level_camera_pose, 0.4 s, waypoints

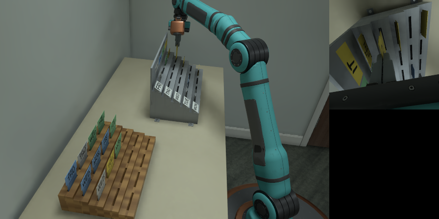R 95 587 1456, -3 99 -13, 99 1 -15, 0. Base. Camera 812, 2 58 82, 100 -4 0
R524647614497599487599501485000 B500500500

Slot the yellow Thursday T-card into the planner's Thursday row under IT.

R524650614498599487599500484000
